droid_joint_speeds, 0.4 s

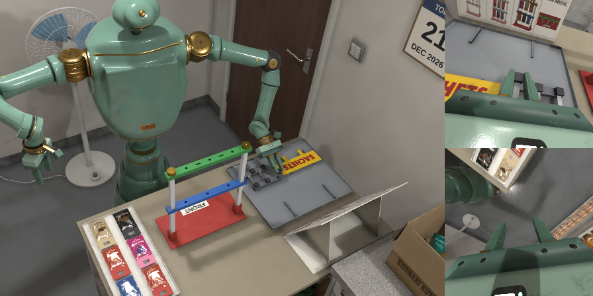R joints 93 76 -83 108 -128 120 -69, 398 -411 352, 1 0 -100, 87 -49 0, 55. L joints 55 75 -121 95 -37 -54 -14, 385 511 68, 85 15 -51, 18 -98 0, 19. Torso joints 454. Base. Camera 1556 -291 1543, -65 29 -70, 35 94 7

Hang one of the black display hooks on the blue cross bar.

[0.00, 0.00, 0.00, 0.00, 0.00, 0.00, 0.00, 0.50, 0.08, 0.14, 0.03, 0.16, 0.03, 0.08, -0.16, 1.00, 0.000, 0.000, 0.000, 0.000]
